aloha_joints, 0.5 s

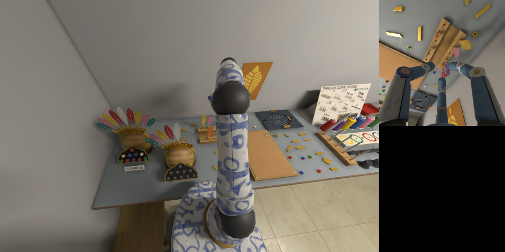R joints -6 34 -27 73 15 76 -20, 582 -99 1114, 0 -1 -100, 100 0 0, 34, tips 0 -25 147, 21 12 147, -22 13 147. Torso joints 587. Base. Camera 19 143 1610, 67 -7 -74, -11 -99 0
[-0.108, 0.595, -0.471, 1.277, 0.256, 1.328, -0.357, 0.24, 0.000, -0.025, 0.147, 0.021, 0.012, 0.147, -0.022, 0.013, 0.147, 0.587, 0.000, 0.000, 0.000]

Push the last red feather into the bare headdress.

[0.114, 0.889, -0.425, 0.922, 0.326, 1.376, -0.458, 0.24, 0.000, -0.025, 0.147, 0.021, 0.012, 0.147, -0.022, 0.013, 0.147, 0.587, 0.000, 0.000, 0.000]
